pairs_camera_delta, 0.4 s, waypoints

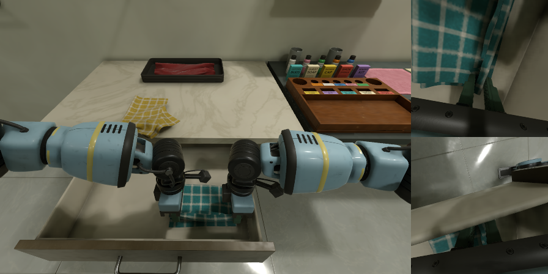R 88 223 505, 1 83 56, -1 56 -83, 18. L -84 221 507, 0 83 55, 0 55 -83, 17. Base. Head 0 45. Camera 1202, 0 -71 -71

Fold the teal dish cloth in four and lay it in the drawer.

R: position x=+0 y=+13 z=-13 rotation rx=-2.2 ry=+0.0 rz=+0.0 grip=-1 | L: position x=-1 y=+13 z=-13 rotation rx=-2.5 ry=-0.3 rz=+0.4 grip=+1 | base forward=+0 left=+0 turn_left=+0.0
